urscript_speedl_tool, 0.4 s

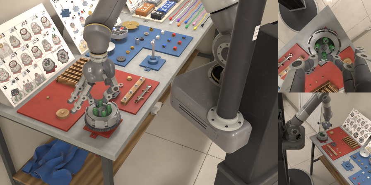R -139 754 926, -4 100 -3, -93 -5 -37, 10, tips 0 -19 175, 30 104 173, 0 14 177, -30 102 174. Base. Camera 862, 0 61 79, 100 -1 0

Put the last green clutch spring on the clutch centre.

speedl(in_tool([0.001, 0.000, 0.021, 0.00, 0.00, 0.00]), a=5)
rq_move(255)
set_thumb([0.000, -0.008, 0.005])
set_index([0.000, -0.006, 0.003])
set_middle([0.000, 0.013, 0.013])
set_ring([0.000, -0.002, 0.003])
set_base([0.000, 0.000, 0.000])
